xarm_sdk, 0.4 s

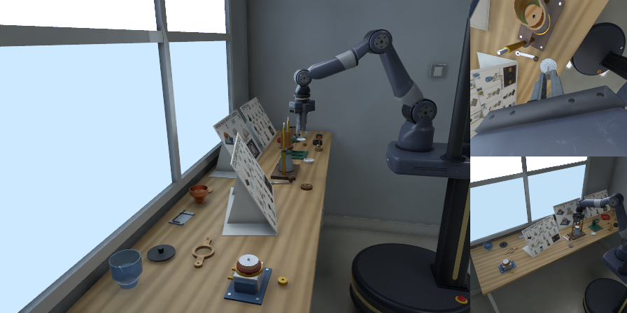R 559 146 1040, 0 -1 -100, -71 -70 0, 12. Base. Camera 373 1714 1420, 29 -90 -31, -95 -30 -4
arm.set_servo_cartesian([558.9, 145.9, 1040.0, 179.8, -0.4, -45.6])
arm.set_gripper_position(90)
base.move(0.0, 0.0, 0.0)

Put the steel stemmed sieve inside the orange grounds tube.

arm.set_servo_cartesian([559.1, 145.4, 1040.1, 179.7, -0.4, -45.6])
arm.set_gripper_position(0)
base.move(-3.8, -31.5, -0.1)
